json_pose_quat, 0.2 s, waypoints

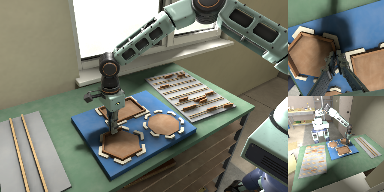R 527 317 55, 0 0 -100, 100 -9 0, 5. Base. Camera -1 645 620, 61 -57 -55, -66 -75 4
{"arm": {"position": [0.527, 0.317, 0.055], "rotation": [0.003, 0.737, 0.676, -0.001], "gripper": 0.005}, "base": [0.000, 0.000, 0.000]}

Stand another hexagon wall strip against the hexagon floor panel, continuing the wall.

{"arm": {"rotation": [0.003, 0.736, 0.677, 0.000], "gripper": 0.016}}
